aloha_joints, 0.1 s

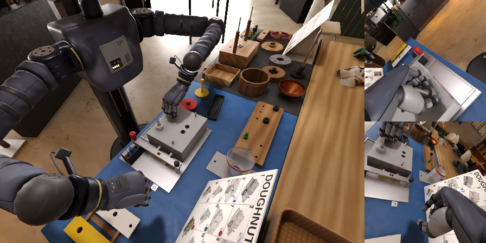R joints 85 64 -79 83 116 -73 -53, 554 -336 164, -1 0 -100, 38 93 0, 10, tips 15 29 123, 16 65 125, 6 43 74, -10 40 66, -21 39 59. L joints 82 38 -89 116 99 -55 -28, 387 12 101, 0 0 -100, 19 98 0, 25, tips 29 -28 124, 21 -72 125, 2 -63 124, -13 -65 122, -28 -66 110. Torso joints 621. Base. Camera 762 -371 625, -43 50 -75, 79 60 -5
[1.439, 0.664, -1.554, 2.032, 1.736, -0.967, -0.489, 0.26, 0.029, -0.028, 0.124, 0.021, -0.072, 0.125, 0.002, -0.063, 0.124, -0.013, -0.065, 0.122, -0.028, -0.066, 0.110, 1.482, 1.124, -1.376, 1.444, 2.020, -1.272, -0.919, 0.11, 0.015, 0.029, 0.123, 0.016, 0.065, 0.125, 0.006, 0.043, 0.074, -0.010, 0.040, 0.066, -0.021, 0.039, 0.059, 0.621, 0.000, 0.000, 0.000]

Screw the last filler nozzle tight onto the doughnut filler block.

[1.440, 0.661, -1.551, 2.027, 1.746, -0.974, -0.504, 0.34, 0.027, -0.023, 0.123, 0.021, -0.078, 0.125, 0.002, -0.070, 0.124, -0.013, -0.073, 0.122, -0.028, -0.074, 0.110, 1.476, 1.055, -1.380, 1.495, 1.947, -1.186, -0.757, 0.09, 0.015, 0.031, 0.123, 0.015, 0.063, 0.124, 0.006, 0.044, 0.074, -0.010, 0.040, 0.065, -0.021, 0.039, 0.059, 0.621, 0.000, 0.000, 0.000]
